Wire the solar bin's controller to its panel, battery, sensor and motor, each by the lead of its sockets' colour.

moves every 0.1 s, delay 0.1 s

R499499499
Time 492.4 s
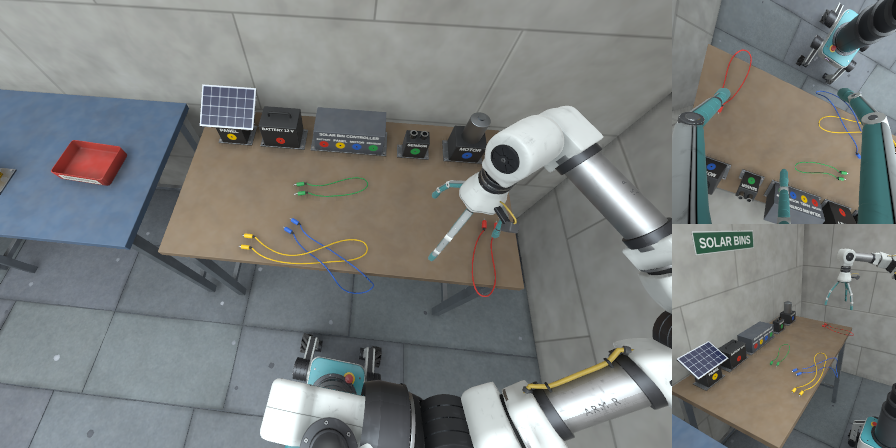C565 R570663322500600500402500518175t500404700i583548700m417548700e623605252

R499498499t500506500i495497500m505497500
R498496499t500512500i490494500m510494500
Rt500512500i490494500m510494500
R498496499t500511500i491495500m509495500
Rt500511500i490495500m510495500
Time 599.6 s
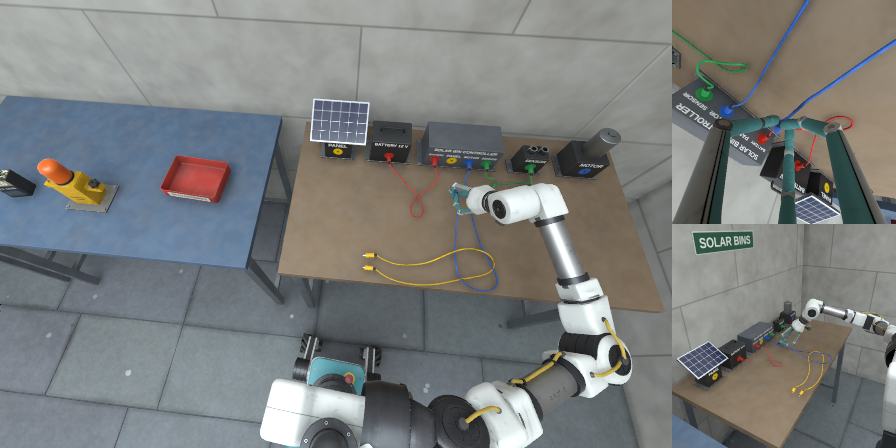C565 R600714376494581558402506481003t500486699i500500696m502509697e634674252

R529493527501520498500
R525493524501517498500
R517495517501512498500m507486495
R510497509501507499500
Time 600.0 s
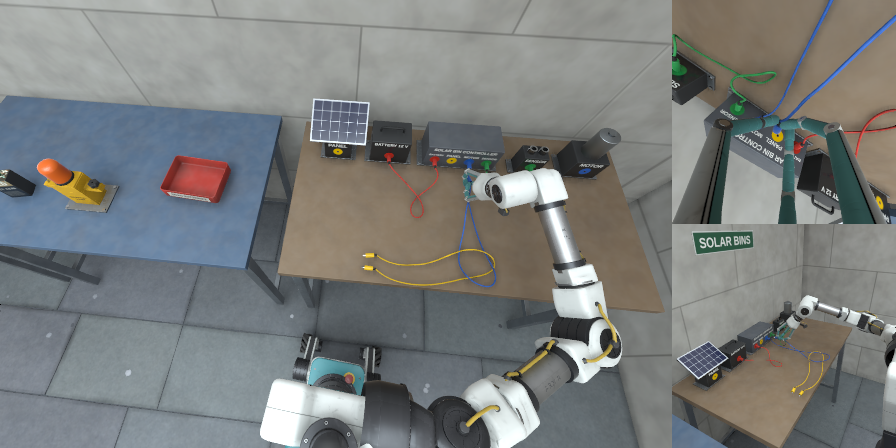C565 R611712385509581558400508504003t500486699i500500696m502509697e631672260

Ri490494496
hold
R499498499t500515495m506486495
Ri491495496
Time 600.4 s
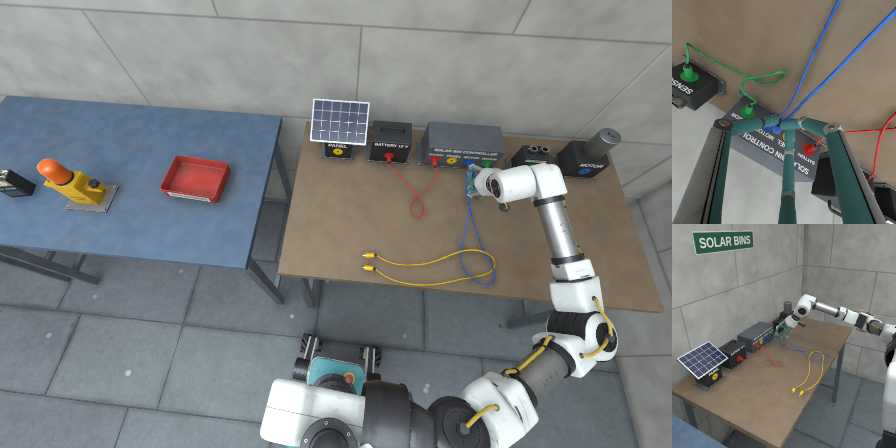C565 R614712388513580558401508510003t500486699i500500696m501509697e630672262

hold
hold
R498498499
hold
R498497499
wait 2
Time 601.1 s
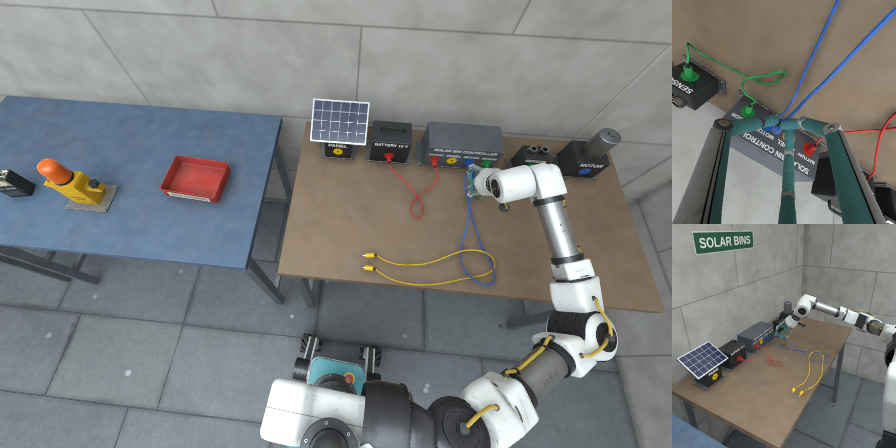C565 R614712388513580558401509510003t500486699i500500696m501509697e630672262

hold
hold
B500495500
B500486500
B500475500
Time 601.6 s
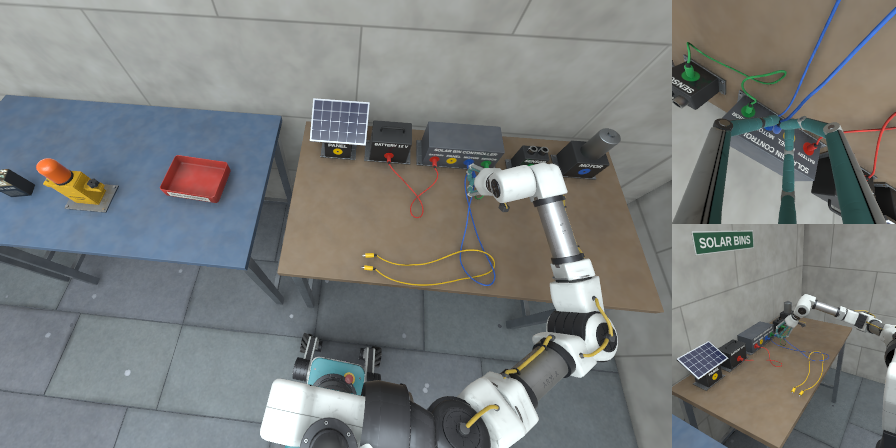C565 R615711388513580558401509510003t500486699i500500696m501509697e631672262

B500466500
B500457500
B499450501
B499444501
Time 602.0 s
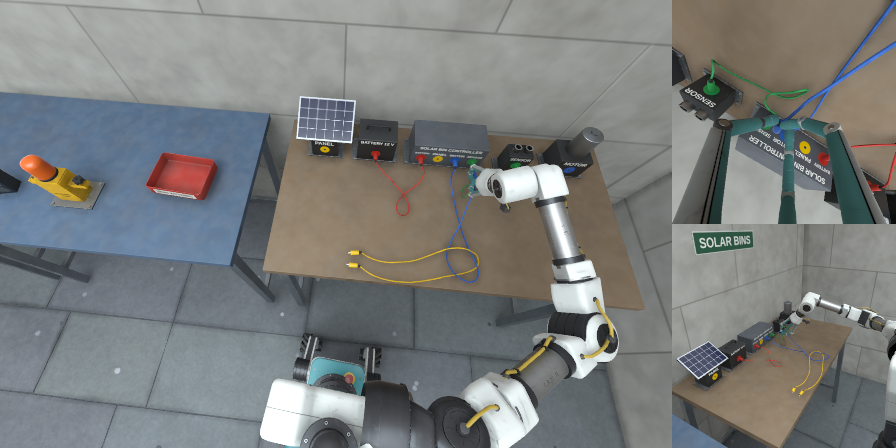C565 R616711387513580558401509510003t500486699i500500696m501509697e631672262

B500440500
B500437500
B499435500
B499434501
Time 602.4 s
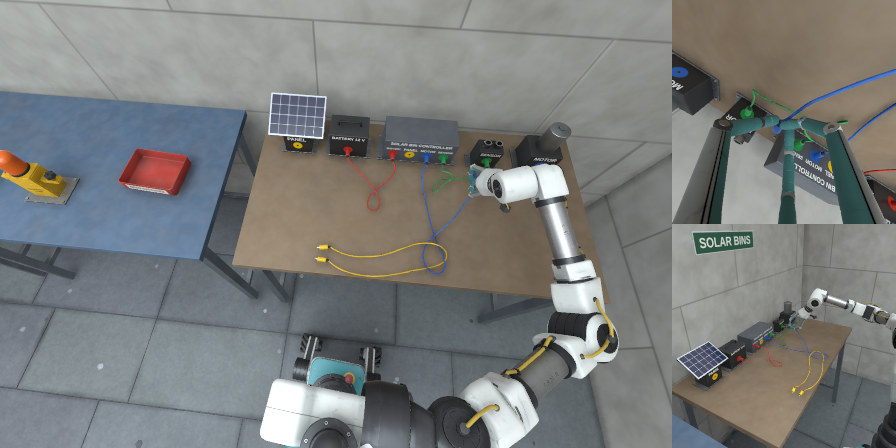C565 R616712388513580558401508510003t500486699i500500696m501509697e632672261

B500436501
B500439500
B499443500
B499448500
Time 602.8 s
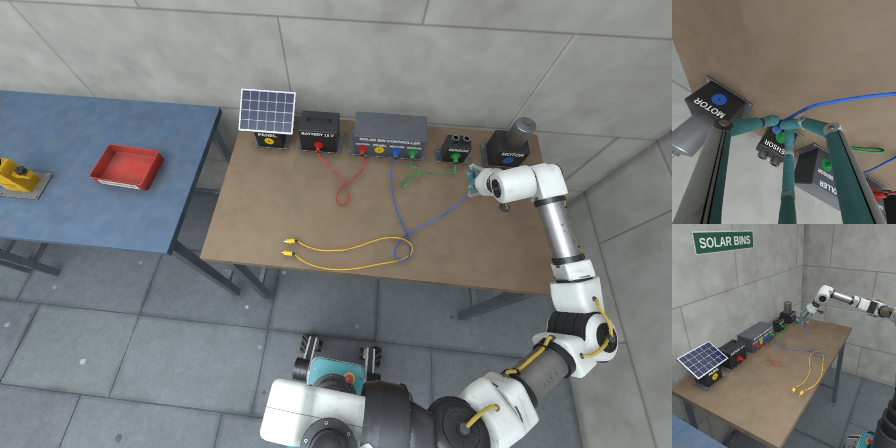C565 R614712388513580558401508510003t500486699i500500696m501509697e627672262

B500456500
B500464500
R496498500 B500473500
B500483500
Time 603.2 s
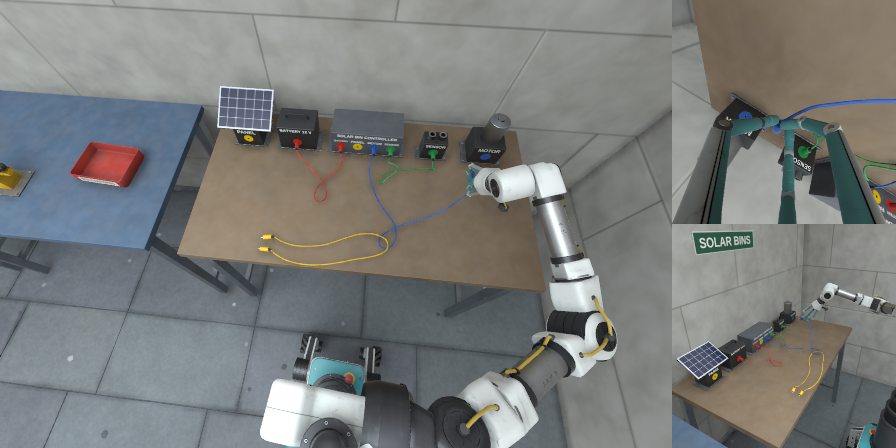C565 R612712388513580558401508510003t500486699i500500696m501509697e628671263

B500492500
hold
hold
hold
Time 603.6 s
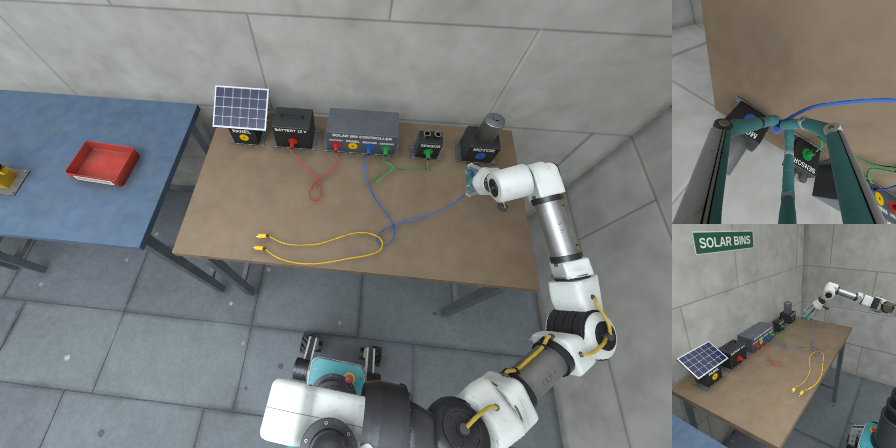C565 R612712388513580558401508510003t500486699i500500696m501509697e628671263

hold
hold
R510506501 B500500500
R518513504
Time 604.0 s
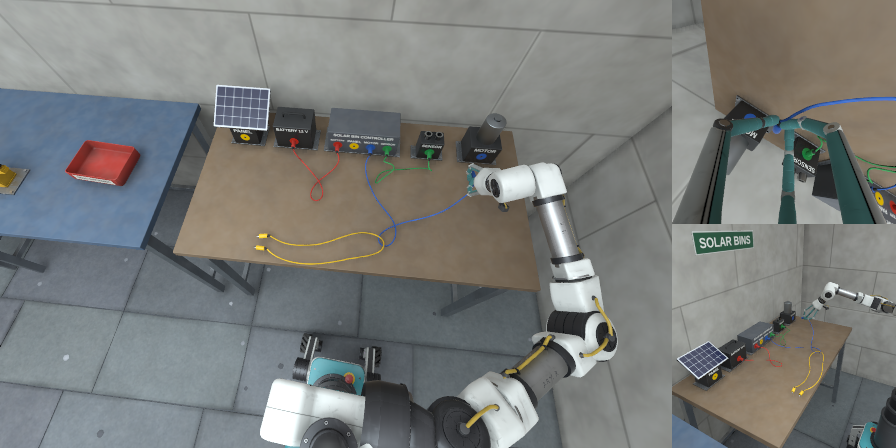C565 R614711388513580558401509510003t500486699i500500696m501509697e630672262

R529521507
R535526509
R535525509
R529522507
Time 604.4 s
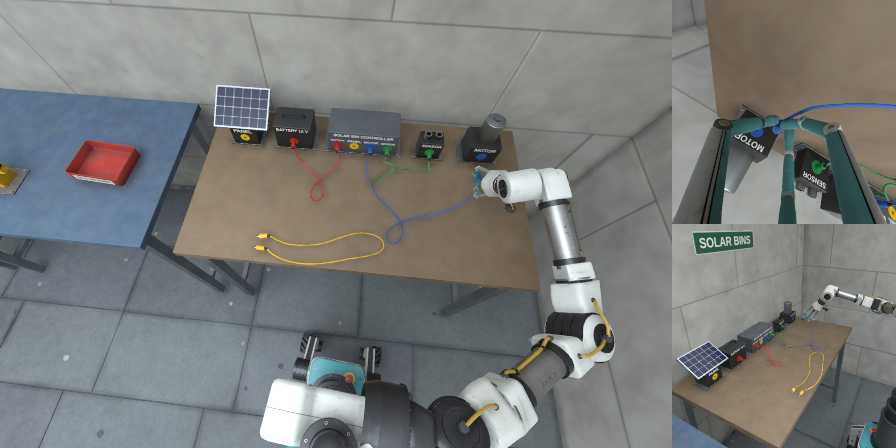C565 R622717390513581558401508510003t500486699i500500696m501509697e630673262

R518513504
hold
R502500500
hold
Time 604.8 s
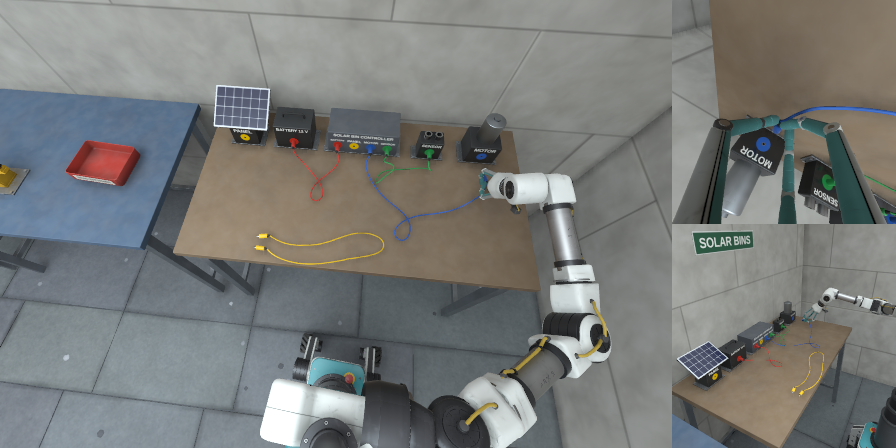C565 R630724392513580558401508510003t500486699i500500696m501509697e630675261

hold
hold
R497499509502503500500
R497499519504506499500
R496499531505509499500
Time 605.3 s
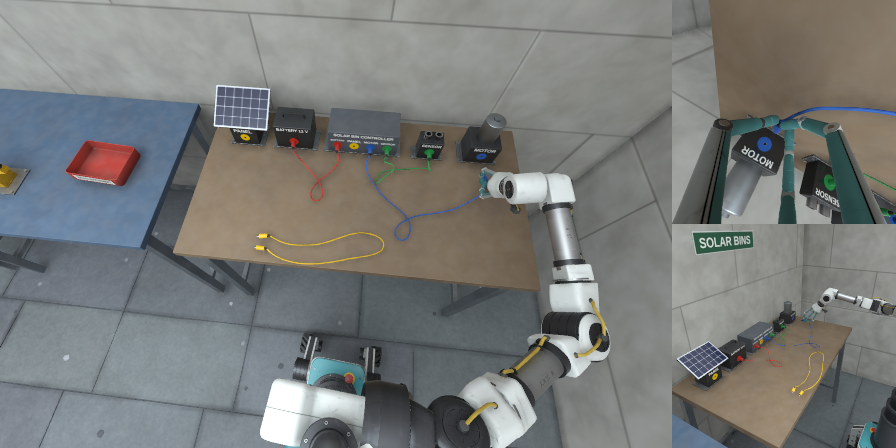C565 R630724393513580558401508511003t500486699i500500696m501509697e629675262

R497499536506510499500
R498498535505508499500
R499499530
R500499522
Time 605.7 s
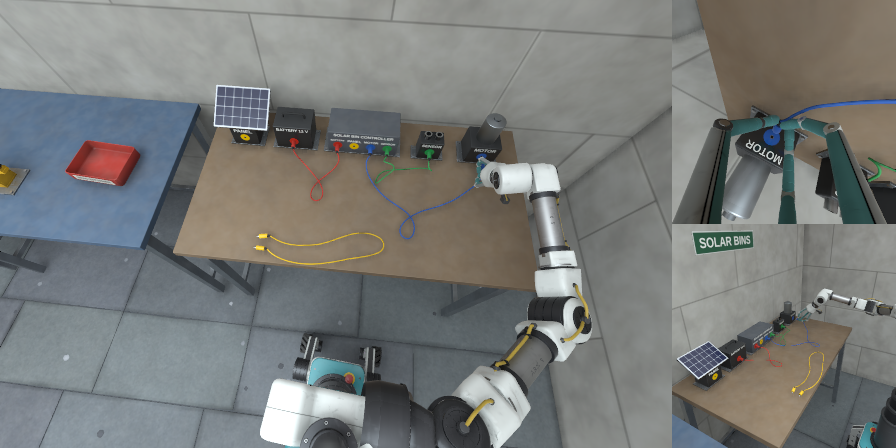C565 R630724405520576561403508522003t500486699i500500696m501509697e624676270

R500498515501501500500
R500498510
R499498507
R500498504
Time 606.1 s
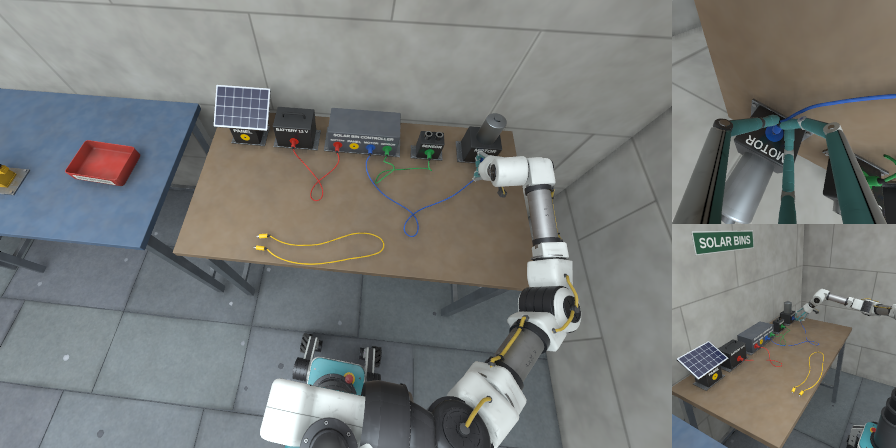C565 R630724411521576562403508523003t500486699i500500696m501509697e620676276

Rt500517494i489494495m508486494
Rt500520493i485492493m511483492
Rt500523491i482490490m515481490
Rt500526490i478488488m519479488
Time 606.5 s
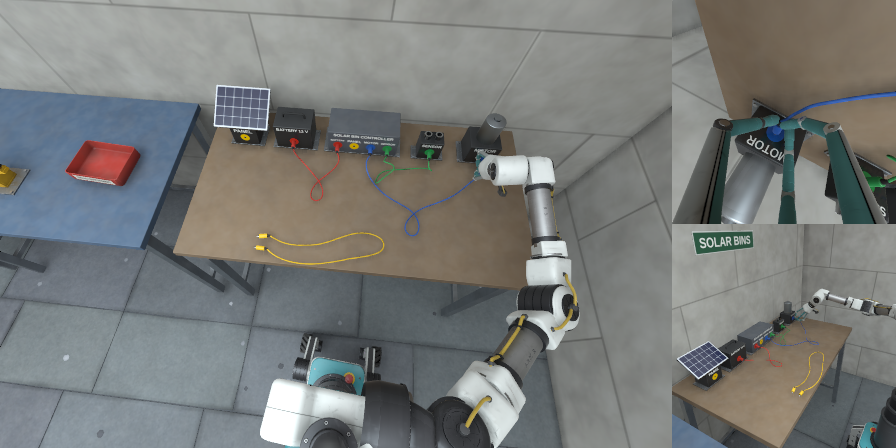C565 R631724412521576561403508523003t500486699i500500696m502509697e619676277

Rt500529488i475486486m522478485
R497497504t500532486i471484483m525475482
R497497509
R497496514
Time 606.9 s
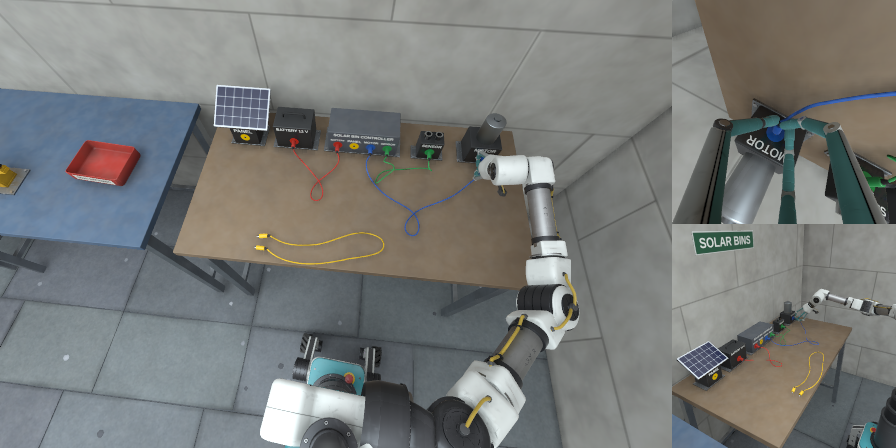C565 R631724412521576561403508524003t500486699i500499696m503509696e619676278

R497496518
R497495519
Rt500533486i469484482m525475482
R498497512t500535484i466483480m526474480
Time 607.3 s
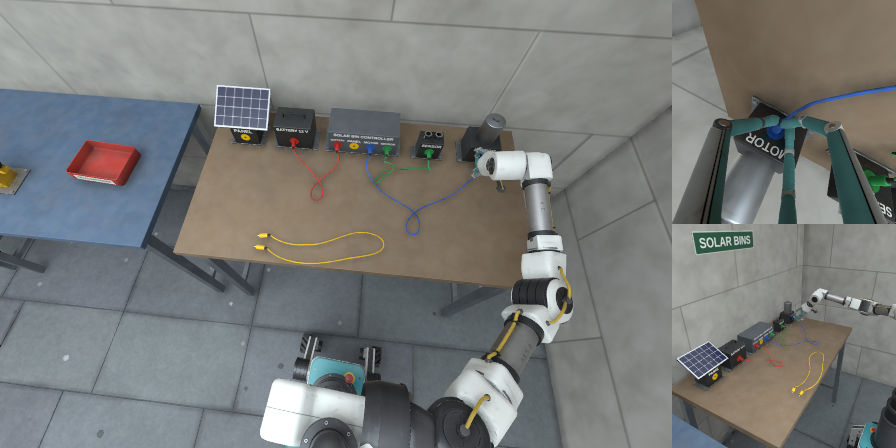C565 R631724415521577560403508524004t500486699i502499695m504508696e617675282

R498498507t500536484i464482479m527473479
R498498505t500537483i464481478m528473478
R498498504t500538482i462480476m530472476
hold
